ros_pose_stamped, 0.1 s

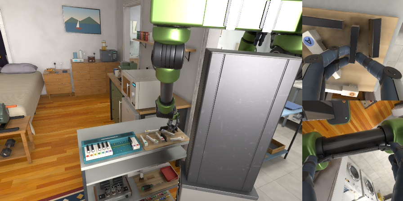R 274 -200 1611, 0 0 -100, 100 0 0, 126, tips 0 -75 146, 12 74 147, -12 74 147. L 631 151 894, 0 0 -100, 55 -83 0, 7, tips 0 12 144, 12 -12 145, -12 -12 146. Base. Camera -619 191 1641, 92 12 -38, 15 -99 6
right_pose: {position: {x: 0.2743, y: -0.1999, z: 1.6115}, orientation: {x: -0.707, y: -0.707, z: 0.000, w: 0.001}}
right_gripper: {position: 0.1261}
right_thumb: {thumb_x: 0.0000, thumb_y: -0.0749, thumb_z: 0.1456}
right_index: {index_x: 0.0115, index_y: 0.0736, index_z: 0.1467}
right_middle: {middle_x: -0.0115, middle_y: 0.0736, middle_z: 0.1467}
left_pose: {position: {x: 0.6314, y: 0.1511, z: 0.8943}, orientation: {x: -0.957, y: -0.289, z: -0.001, w: 0.001}}
left_gripper: {position: 0.0073}
left_thumb: {thumb_x: 0.0000, thumb_y: 0.0122, thumb_z: 0.1437}
left_index: {index_x: 0.0115, index_y: -0.0123, index_z: 0.1455}
left_middle: {middle_x: -0.0115, middle_y: -0.0121, middle_z: 0.1457}
base: {forward: 0.0000, left: 0.0000, turn_left: 0.000}

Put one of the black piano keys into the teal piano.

right_pose: {position: {x: 0.2743, y: -0.2000, z: 1.6114}, orientation: {x: -0.707, y: -0.707, z: 0.000, w: 0.000}}
left_pose: {position: {x: 0.6316, y: 0.1510, z: 0.9193}, orientation: {x: -0.957, y: -0.289, z: -0.001, w: 0.001}}
left_gripper: {position: 0.0000}
left_thumb: {thumb_x: 0.0000, thumb_y: 0.0032, thumb_z: 0.1405}
left_index: {index_x: 0.0115, index_y: -0.0052, index_z: 0.1432}
left_middle: {middle_x: -0.0115, middle_y: -0.0050, middle_z: 0.1433}
base: {forward: -0.0002, left: 0.0000, turn_left: 0.000}
